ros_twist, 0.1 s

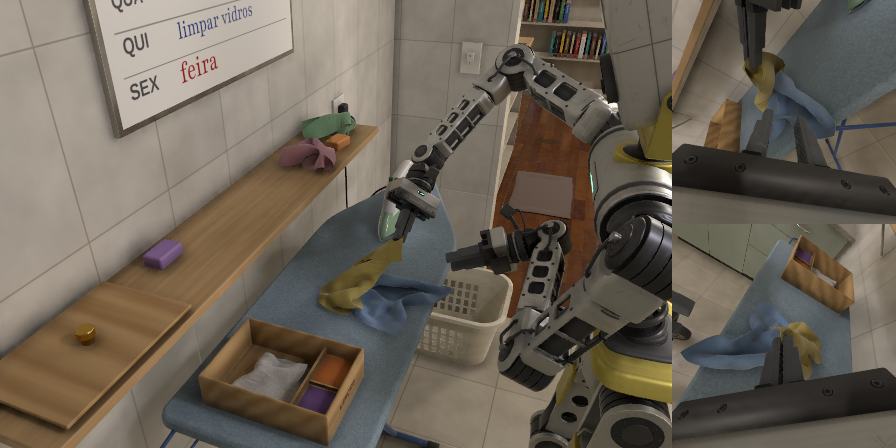R 459 -88 1016, 11 82 -56, 75 30 58, 2. L 336 -82 979, 92 11 -38, -29 -48 -83, 28. Base. Camera 236 941 1653, 30 -81 -50, -94 -33 -2

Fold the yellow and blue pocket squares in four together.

right_twist: {linear: {x: 0.000, y: 0.000, z: 0.000}, angular: {x: 0.00, y: 0.00, z: 0.00}}
right_gripper: {position: 0.000}
left_twist: {linear: {x: 0.028, y: 0.017, z: 0.022}, angular: {x: -0.52, y: -0.40, z: 0.26}}
left_gripper: {position: 0.028}
cmd_vel: {linear: {x: 0.000, y: 0.000}, angular: {z: 0.00}}
